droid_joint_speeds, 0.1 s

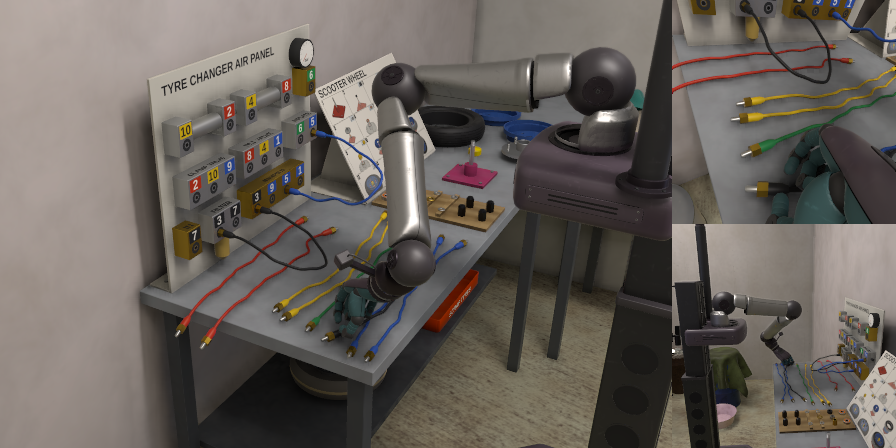R joints -10 98 51 102 46 -88 6, 396 291 816, 27 29 -92, 67 -74 -4, 11, tips 17 28 106, 18 66 108, 6 43 74, -10 40 66, -22 39 60. Torso joints 845. Base. Camera -173 1310 1616, 44 -78 -45, -87 -50 1

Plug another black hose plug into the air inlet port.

[0.02, -0.08, -0.14, 0.15, -0.24, 0.13, -0.07, 0.89, 0.000, 0.000, 0.000, 0.000, 0.000, 0.000, 0.000, 0.000, 0.000, 0.000, 0.000, 0.000, 0.000, 0.000, 0.000, 0.000, 0.000, 0.000, 0.00]
